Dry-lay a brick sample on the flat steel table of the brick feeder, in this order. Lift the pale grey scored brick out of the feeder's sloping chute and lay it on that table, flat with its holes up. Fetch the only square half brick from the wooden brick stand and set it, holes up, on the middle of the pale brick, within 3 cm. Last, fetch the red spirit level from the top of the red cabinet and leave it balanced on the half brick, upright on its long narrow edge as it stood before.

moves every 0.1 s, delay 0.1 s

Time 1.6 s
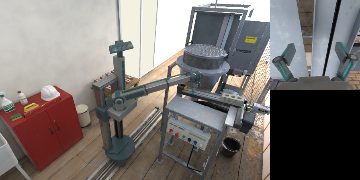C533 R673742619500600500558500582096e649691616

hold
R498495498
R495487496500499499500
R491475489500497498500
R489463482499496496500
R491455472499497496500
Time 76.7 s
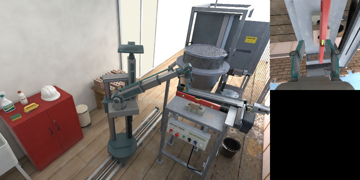C533 R634698569520598497558491581052e602655574

hold
hold
hold
hold
hold
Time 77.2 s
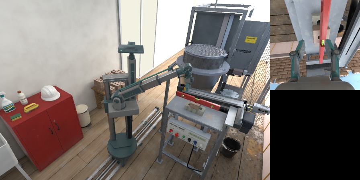C533 R634698569520598497558491581052e601655574

hold
hold
hold
hold
hold
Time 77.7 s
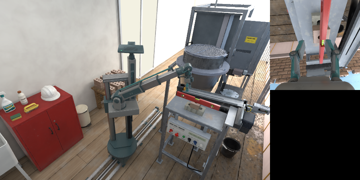C533 R634698569520598497558491581052e601655574

done
